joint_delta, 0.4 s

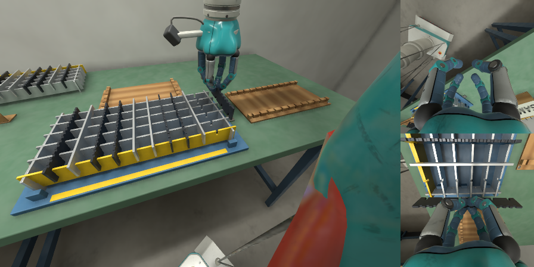R joints 50 74 -58 131 -105 86 -42, 343 -305 113, 5 -4 -100, 34 -94 5, 3, tips 0 -7 122, 7 0 123, 0 9 123, -9 0 122. L joints 107 84 -121 119 -80 60 119, 381 371 165, 0 0 -100, 30 95 0, 27, tips 0 21 123, 20 0 123, 0 -20 123, -20 0 123. Torso joints 529. Base. Head -44 44. Camera 135 -57 267, 52 -50 -69, -70 -72 0

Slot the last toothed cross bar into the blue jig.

R512434481484467520539497t500518488i474500480m500474479r525500481 L500500500500500500500501t500500500i500500500m500500500r500500500 B500500500
